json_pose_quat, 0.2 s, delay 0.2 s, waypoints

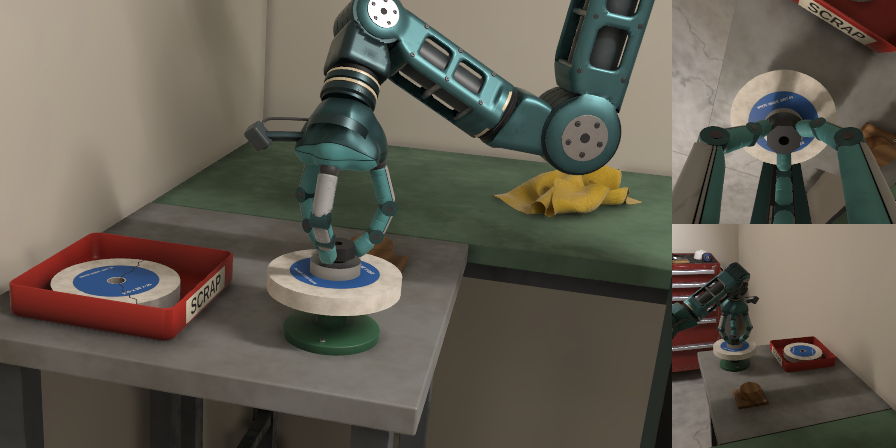R 382 98 109, 0 0 -100, -29 -96 0, 34, tips 0 -26 151, 21 12 151, -22 13 152. Base. Camera 365 1029 434, 2 -95 -31, -100 -4 6
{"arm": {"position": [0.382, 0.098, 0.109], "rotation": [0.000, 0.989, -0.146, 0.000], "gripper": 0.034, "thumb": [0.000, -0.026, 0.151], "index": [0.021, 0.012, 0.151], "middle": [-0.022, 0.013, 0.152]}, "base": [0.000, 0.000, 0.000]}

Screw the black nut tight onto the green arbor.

{"arm": {"position": [0.381, 0.098, 0.110], "rotation": [0.001, 0.877, -0.480, -0.002], "gripper": 0.019, "thumb": [0.000, -0.001, 0.139], "index": [-0.009, -0.005, 0.132], "middle": [0.009, -0.005, 0.131]}, "base": [0.000, 0.000, -0.001]}
